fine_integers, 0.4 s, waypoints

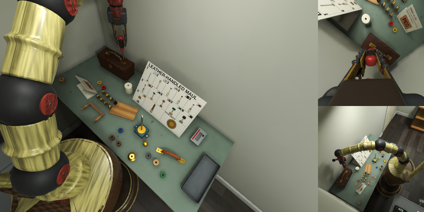R 767 35 305, 2 -1 -100, -28 96 -1, 31. Base. Camera 54 -276 886, 50 0 -87, 20 -97 12
76737,3469,30486,-4460,30882,-168,3074,0,0,0

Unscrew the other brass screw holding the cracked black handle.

76735,3594,29643,-13649,28155,-231,2153,-4,-2,0
